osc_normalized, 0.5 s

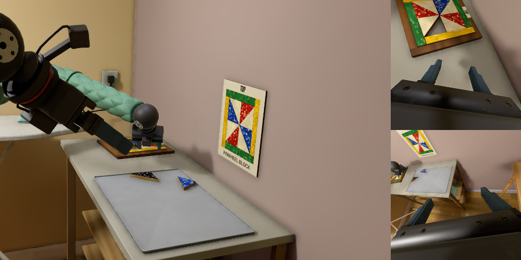R 466 -568 372, 74 32 -60, 31 -94 -12, 110. L 868 285 71, 32 62 -71, 89 -46 0, 64. Base. Camera 311 -1188 540, 44 87 -24, 90 -44 7

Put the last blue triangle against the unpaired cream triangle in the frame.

[-0.002, 0.000, 0.001, 0.000, 0.000, 0.000, -1.00, 0.147, -0.701, -0.010, -0.146, 0.063, 0.200, -0.16, 0.000, 0.000, 0.000]
